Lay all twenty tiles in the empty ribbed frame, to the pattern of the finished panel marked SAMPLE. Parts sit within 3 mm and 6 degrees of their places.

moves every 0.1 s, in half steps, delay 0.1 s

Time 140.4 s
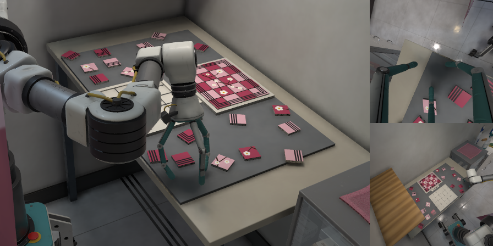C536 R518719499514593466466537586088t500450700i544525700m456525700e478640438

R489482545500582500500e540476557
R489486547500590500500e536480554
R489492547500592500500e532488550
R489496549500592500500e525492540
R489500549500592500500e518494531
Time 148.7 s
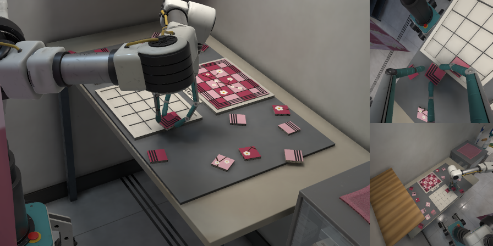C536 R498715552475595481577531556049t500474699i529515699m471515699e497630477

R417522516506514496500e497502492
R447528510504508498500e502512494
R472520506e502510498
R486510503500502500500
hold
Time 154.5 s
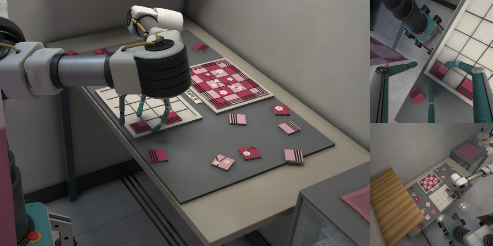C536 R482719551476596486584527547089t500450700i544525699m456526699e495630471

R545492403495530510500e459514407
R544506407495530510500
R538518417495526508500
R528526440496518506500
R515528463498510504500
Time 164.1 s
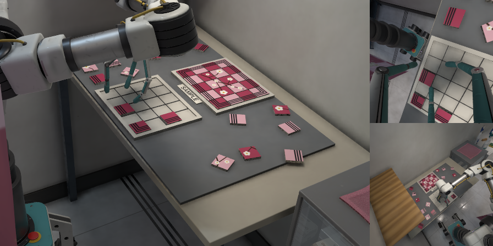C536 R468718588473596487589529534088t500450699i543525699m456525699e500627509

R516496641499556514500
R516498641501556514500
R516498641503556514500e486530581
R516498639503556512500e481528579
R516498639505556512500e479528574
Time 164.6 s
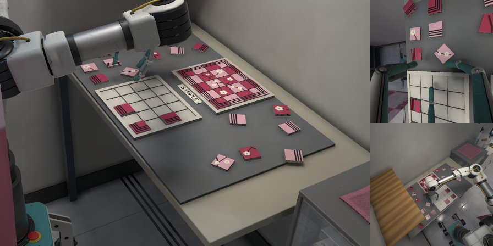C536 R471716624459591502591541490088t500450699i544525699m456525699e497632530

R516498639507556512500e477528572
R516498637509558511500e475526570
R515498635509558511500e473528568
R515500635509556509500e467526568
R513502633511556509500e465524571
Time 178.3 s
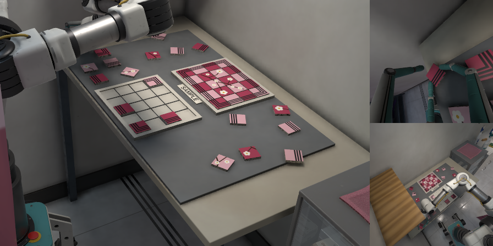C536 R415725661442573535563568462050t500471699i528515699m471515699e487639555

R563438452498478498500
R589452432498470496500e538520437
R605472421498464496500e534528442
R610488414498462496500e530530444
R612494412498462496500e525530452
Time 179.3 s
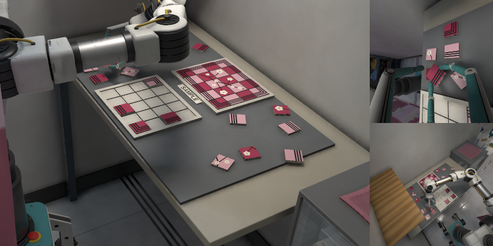C536 R456714628436577505576564495050t500471699i528515699m471515699e498645533

R610498414500462494500
R610498412500460494500
R610498414500460494500e502502494
R610498414500460494500e502500496
R608500414500462494500e500496498
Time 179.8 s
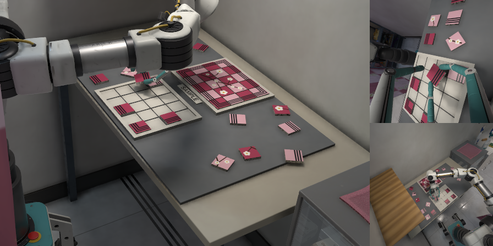C536 R482714606440579486576562519050t500471699i528515699m471515699e500646528

R601508419500464496500e498488504
R589516428500468496500e497482510
R565524447500476496500e495482514
R542526467500484496500e497496514
R519520485e497502508
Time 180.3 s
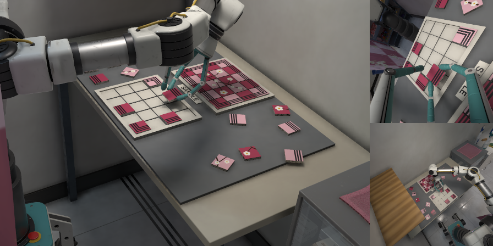C536 R505717588447580472571560538050t500471699i528515699m471515699e500643528

hold
hold
hold
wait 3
R496496500
hold
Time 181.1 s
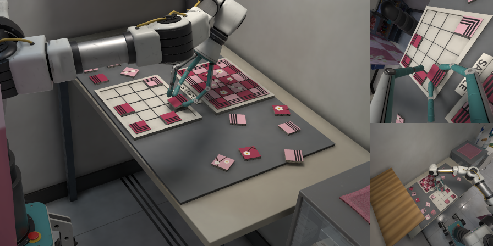C536 R508720586449581470570559541050t500471699i528515699m471515699e500643528

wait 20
R496502502
R494508502
R492514503
R494516502
R494512500
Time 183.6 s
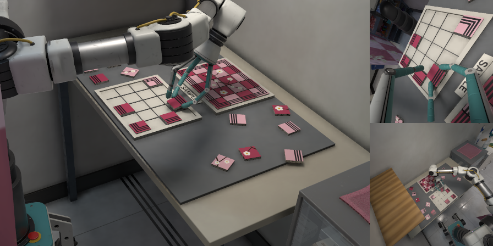C536 R507721586449581470570559541050t500471699i528515699m471515699e500644528

hold
hold
R496498500
hold
hold
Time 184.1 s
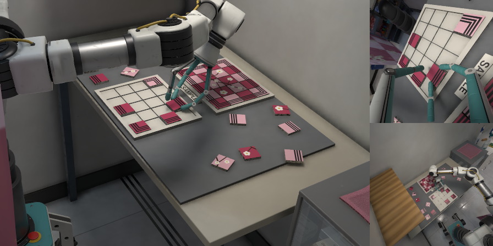C536 R507723586449581470570559541050t500471699i528515699m471515699e500645528

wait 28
Rt500499500i496499499m504499499
Rt500492501i502503500m498503500
R496498500t500483501i511508501m490508501
Rt500482501i514510501m486510501
Ri512507500
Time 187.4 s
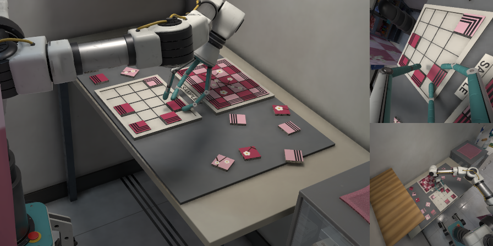C536 R507723586449581470570559541070t500457700i535520700m465520700e500645528

R498500500m492505500
Ri506504500m494504500
Ri505504500m494504500
Ri506505500m493505500
Ri506506500m493505500
R498500500i506506500m493506500
R498498500
R502490500500498500500i506506500m494506500
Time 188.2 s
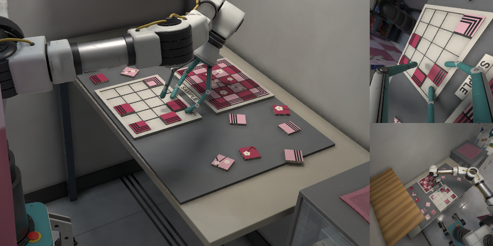C536 R507723586449581470570559541085t500450700i543523699m457523699e500644528

R512478497502490498500
R532466492504478496500m498504500e493480519
R557462482505458492500i497498500m503498500e484458533
R582466472507442489500i496497500m504496500e481454541
R600476467511430487500i496497500m504496500e486466527
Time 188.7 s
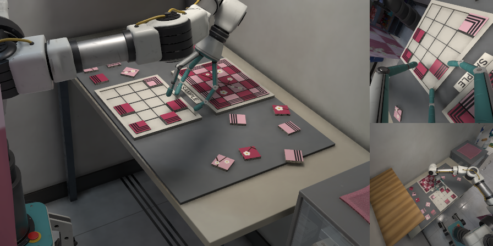C536 R513718584455583466565556551095t500450700i548529699m452529699e499640530

R610488462513424487500i498498500e496486506
R614498462515422489500e503500486
R612504460515424491500e510508475
R604512465516430493500e510508467
R586522470514440495500
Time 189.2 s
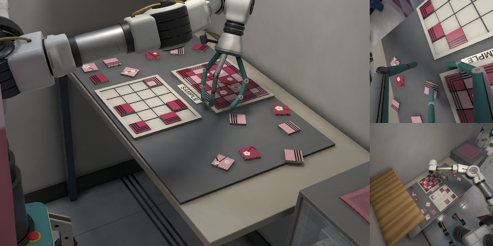C536 R540716575485590458530544584089t500450700i544526699m456525699e498636530

R559528480510458497500
R535526488506474500500
hold
R504504500
R498498502500500498500
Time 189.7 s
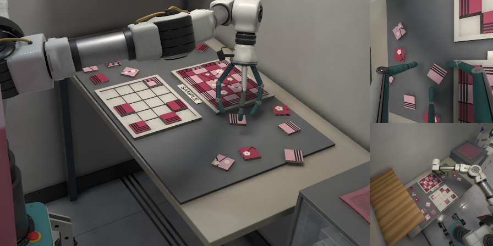C536 R554722571498593462502538593088t500450700i544526699m456525699e500638525

hold
hold
R496514500t500504499i496498500m504498500
R494528500t500510499i491495500m509495500
R494528500t500512500i490494500m510494500
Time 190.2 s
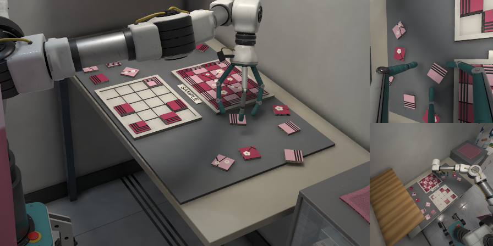C536 R554723571499593462503538593086t500451700i543525699m457525699e500638525

Rt500512500i490494500m510494500
Rt500512500i490495500m510495500
Rt500505500i489495500m510495500
Rt500504500i496499500m504499500
R496498498t500501500m501501500
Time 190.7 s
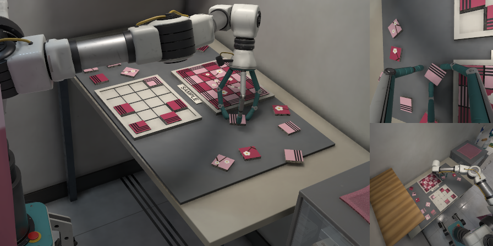C536 R554726571499593463503537593052t500470699i530516699m471516699e500640525

R490480499t500504499i495498499m505498499
R480460497500496500500
R448440496502490500500t500503499i494498499m506498499e501452458
R413436492504482500500t500501500e499436432
R381450490506476500500e498438418
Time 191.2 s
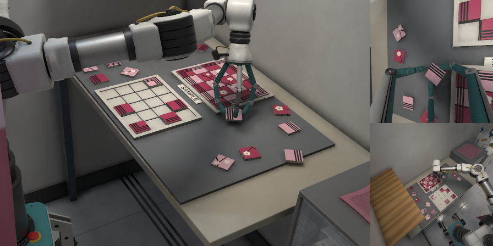C536 R549720571500593463499537593048t500474698i529515699m471515699e500636521

R363470487506472502500e496452420
R353488488506472504500e495466428
R351494488506472504500
R349498488506470504500
R351498488504470504500
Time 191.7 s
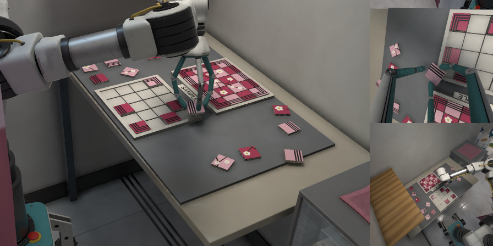C536 R518715568508595469479532592048t500474698i529515699m471515699e499624503

R351500488504470504500e494484472
R355502488504472504500e495484482
R363508489504472504500e496488496
R379518490504476506500
R411526494502482506500
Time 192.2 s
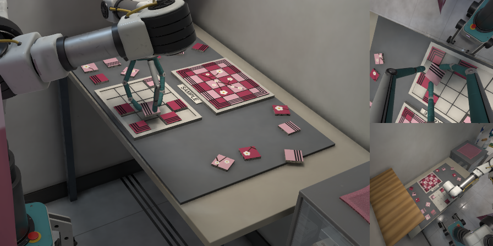C536 R487716565514596475457528586048t500474698i529515699m471515699e498620498

R442528496502490504500
R470520500
R488508501500498502500
hold
hold
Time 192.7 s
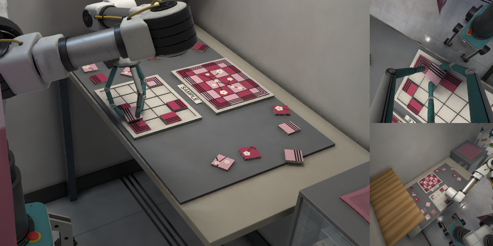C536 R477721565513597478451526583048t500474698i529515699m471515699e499622500

hold
hold
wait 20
R496500502502498498500
R496504502
R496510502502498498500
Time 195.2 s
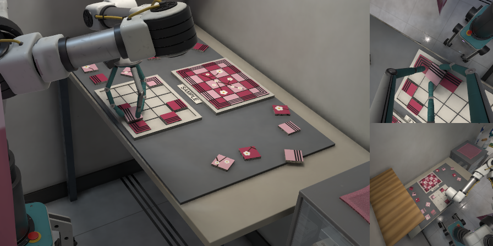C536 R477721565513597478451526583048t500474698i529515699m471515699e499622500

R496514502
R498514502
R498510500
hold
hold
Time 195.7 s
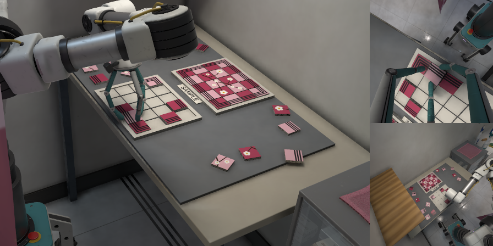C536 R477724565514597479450526583048t500474698i529515699m471515699e499624500

hold
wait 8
R500498500i496499499m505499499
Rt500493501i501502500m500502500
R500496498t500482501i509507500m491507500
R500492498t500478501i514509501m486509501
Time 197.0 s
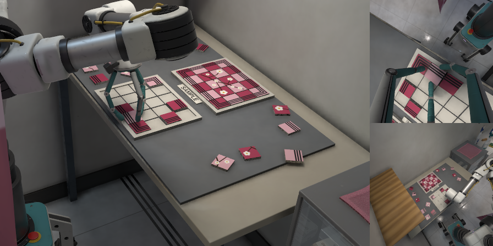C536 R477724565514597479450526583048t500474698i529515699m471515699e499624500

R510478493498496498500t500484500i514509501m487507500
R525466482498494498500i511507500m493504500
R552462464498488498500i503502500
R576468447496482498500e488492413
R597478431496476496500i498499500e483502399
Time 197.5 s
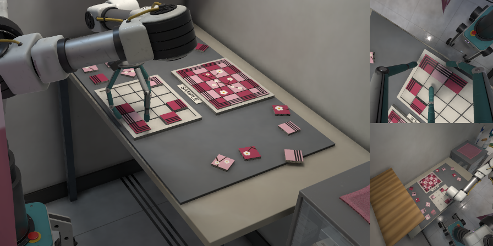C536 R482719562516596478447527581090t500449699i546527699m456525700e498622494

R607488426494474496500
R609494422494474494500
R609496422494474494500
R609498422494474494500e474524408
R611498422494474494500e472524416
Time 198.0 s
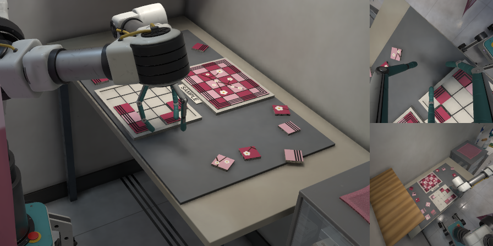C536 R506717545522595479433531568089t500449699i544526699m456525700e494625472

R609498422496474494500e469522422
R609502424496474494500
R601508429495476492500
R586518438495478492500
R565526455496484494500
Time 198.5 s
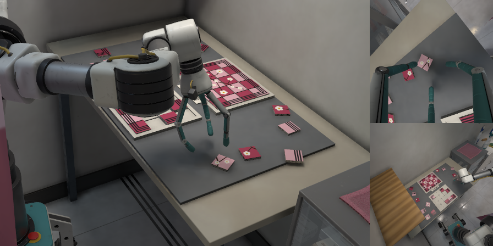C536 R530717529528594480423534554089t500449699i544526699m456525700e488630455

R540528471498490496500
R517518487
hold
hold
hold
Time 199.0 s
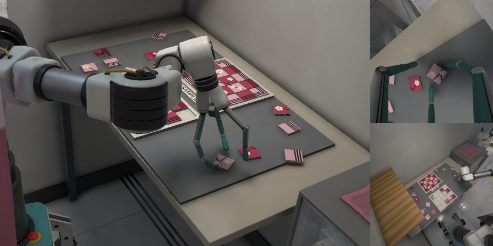C536 R542722520533593481419538546089t500449699i544526699m456525700e486635450

R496514504t500503500i498499500m502499500
R496528504t500508500i493496500m507496500
R496528504t500512500i490494500m510494500
Rt500512500i490494500m510494500
Rt500512500i489495500m511494500
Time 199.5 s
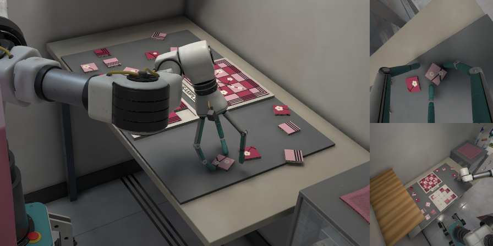C536 R541726521533593482419538546071t500460699i538520699m462521699e487636451

R500504498500500500500t500511500i489495500m511495500
Rt500505500i489496500m505499500
R498498500t500503500i495499500m505498500e498498496
R494482504500504500500t500502499m504499499e500484506
R485462513500514500500t500504499i495499499m506497499e503476512
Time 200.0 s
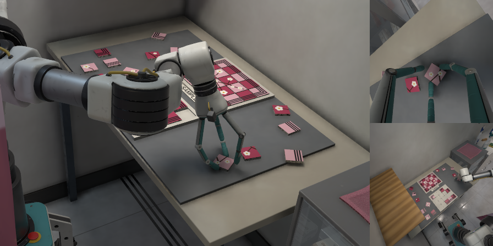C536 R541726521533593482419537546050t500472699i529515700m471515700e487636451

R464440537500536500500m506498499
R440434560502558502500
R422448584502578504500
R412468592504588504500e540466610
R406486595504594504500e536474612
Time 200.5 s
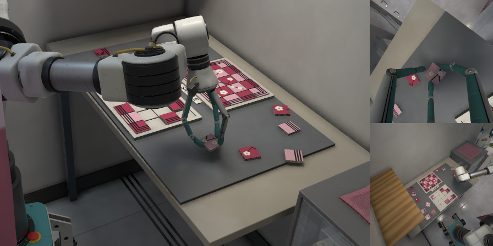C536 R530715532522594473442535574047t500475699i529515700m472514699e491629462

R406494595504594504500e527478600
R404498595506596502500e520484591
R404496597506596502500e516490583
R402500595506596500500e511494577
R406498597506594500500e506490564
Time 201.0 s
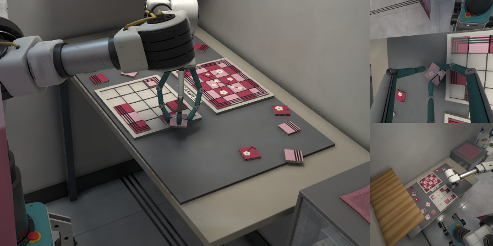C536 R509715551501595468500532595047t500475699i529515700m472514699e497623486

R404498597506594498500e502488560
R402500597506594498500e500488556
R410510592506590498500e499494550
R420516584506580498500e499496542
R438522562504560498500
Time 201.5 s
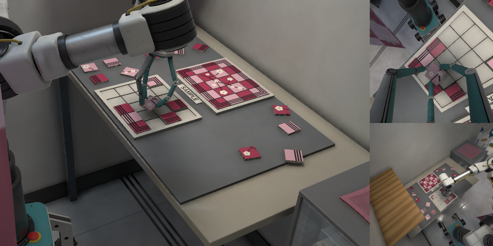C536 R485716576481596480569527567047t500475699i529515700m472514699e498620501

R459526541502540500500
R477520522502522500500
hold
hold
hold
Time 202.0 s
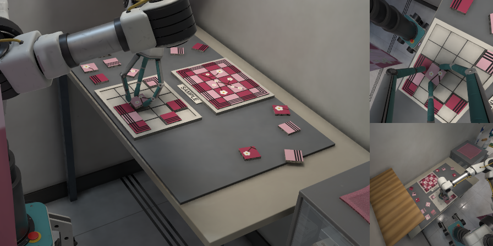C536 R478721583478597487583526549047t500475699i529515700m472514699e498620506

hold
hold
R500502502500498500500
R500506502500496500500
R500514500
R498516500
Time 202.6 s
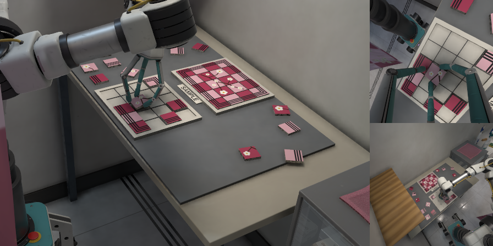C536 R478722583478597487583526550047t500475699i529515700m472514699e498621506

R496514500
R496508502
hold
R498500500
hold
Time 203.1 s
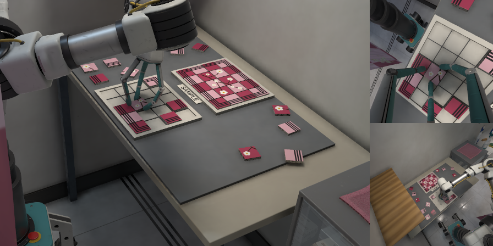C536 R478724583478597487582526550047t500475699i529515700m472514699e499622507

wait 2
R496498500t500498500i496500499m503500499
Rt500488501i503504500m496504500
R496496500t500478501i511508500m487509500
R500490500t500479500i514509500m485510500
R510478493500502500500
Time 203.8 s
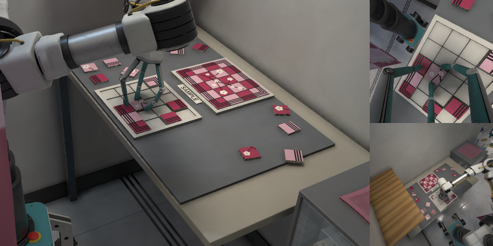C536 R478724583478597487582526550064t500462700i533519700m467519699e499622507

R525464482500502502500t500495500
R556460464500506502500e497490450
R582466446498508504500e498498440
R606478433496510504500e500508436
R613488428496510504500e502520442
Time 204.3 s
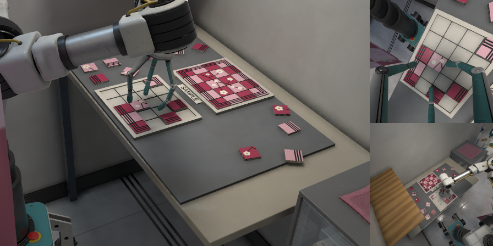C536 R485718579477596487583526549089t500449699i544525699m456525699e498620499

R619494426496510504500e503524452
R619498424496510504500e503526462
R621498423496510502500e502522468
R619498424496510502500e505526480
R619496424496510502500e505526490
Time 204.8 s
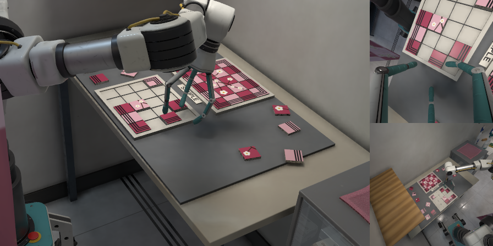C536 R514716560471595488586532540089t500449699i544525699m456525699e498625487

R619498424496510504500e508532501
R619498424496510502500e511532515
R615502426496510502500e514534531
R609508430496510502500e515538543
R596516439498508502500e516544551
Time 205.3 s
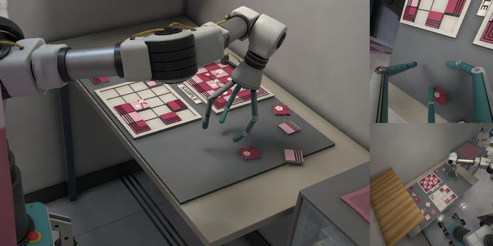C536 R539716544467594488588535533089t500449699i544525699m456525699e500631488

R569524455498506500500
R542528471498504500500
R519520487
hold
hold
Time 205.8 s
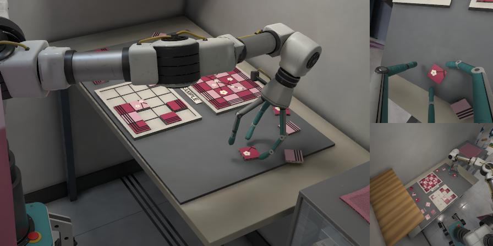C536 R556721533464593489588538528089t500449699i544525699m456525699e502639496

hold
hold
R496514502t500503500i498499500m503498500
R494528502t500509500i493496500m507496500
R494528502t500512500i490494500m510494500
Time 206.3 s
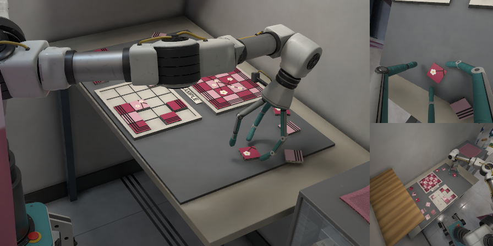C536 R557723533464593489588537528088t500450699i544525699m457525699e502639496

Rt500512500i490494500m510494500
Rt500512500i489495500m511495500
Rt500511500i489495500m510495500
Rt500505500i490496500m504498500
R492498501t500503500i496499500m504498500
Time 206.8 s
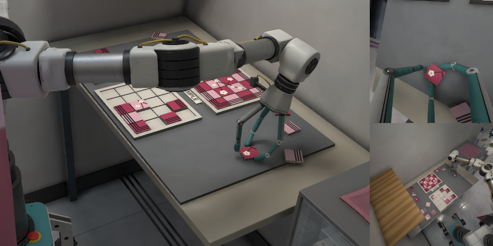C536 R557726533465593489589537528057t500468699i532517699m469517699e503641496

R488480503500494500500t500503499i496499499m504499499
R481462509500482500500t500504499i495498499m506498499
R466444524500458498500e494462498
R448440538500434498500t500501500e492454499
R437452548502416498500i495499499e492458497
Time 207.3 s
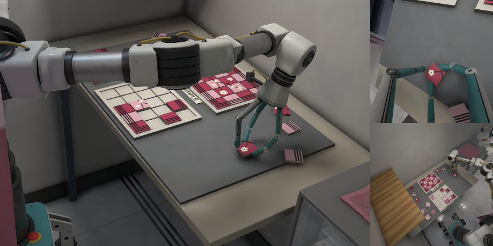C536 R554721534466593485585537538047t500475699i529515699m471515699e502637494

R431466551502408498500e491466493
R431482553502406498500e493478492
R431490553502406498500e496484494
R432496555502406500500e496488496
R432498555504406500500e496486496
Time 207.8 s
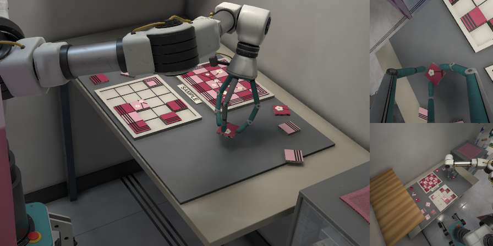C536 R541715544486594469541535584047t500475699i529515699m471515699e500629492

R432498555504406502500
R432498555504406502500
R434498555502406502500
R434498557502406502500e500498500
R434498557502406502500e498492498
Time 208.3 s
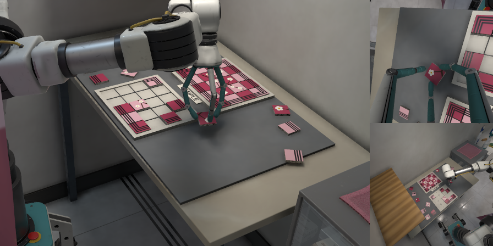C536 R528715557510595469472532590047t500475699i529515699m471515699e499626492

R434498559502406504500
R434496559502406504500
R432498559502406504500
R432500559502406504500e502506496
R432500559502406504500e500502500
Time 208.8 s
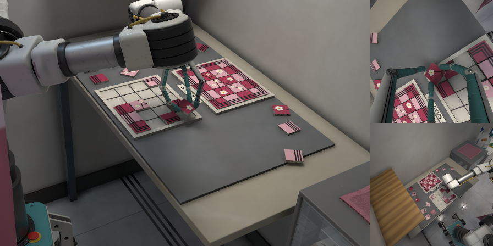C536 R515715571526595485417530548047t500475699i529515699m471515699e499625492

R432500561500406504500
R432504561500406504500
R436512559500412504500
R441518552500420504500
R453522539500438502500
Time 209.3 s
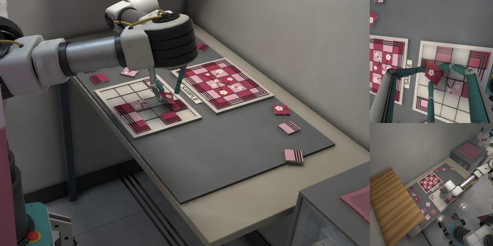C536 R501716584528596504405528486047t500475699i529515699m471515699e500626494

R466522528500458502500
R481516515500478502500
hold
R496500502500498500500
R498498500
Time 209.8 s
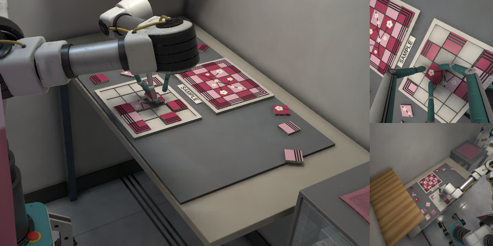C536 R493720592522597513417526451047t500475699i529515699m471515699e501630496

hold
hold
hold
R498502500500498500500
R496504502
R496510500e500502500
